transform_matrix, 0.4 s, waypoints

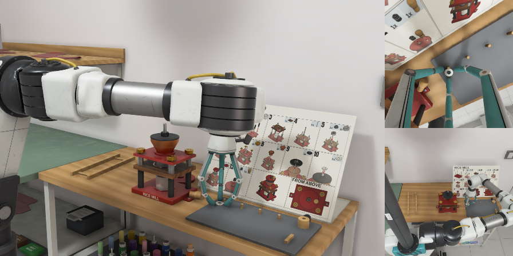R 426 -423 20, 0 0 -100, -90 -43 0, 31, tips 0 -21 199, 19 11 199, -19 11 199. Base. Camera -531 -906 471, 83 50 -22, 52 -85 2
matrix: 0.430 -0.903 -0.003 0.426 -0.903 -0.430 -0.001 -0.423 0.000 0.003 -1.000 0.020; gripper: 0.031; thumb: 0.000 -0.021 0.199; index: 0.019 0.011 0.199; middle: -0.019 0.011 0.199
base: 0.000 0.000 0.000

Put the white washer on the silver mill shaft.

gripper: 0.018; thumb: 0.000 -0.015 0.199; index: 0.013 0.007 0.199; middle: -0.013 0.008 0.199
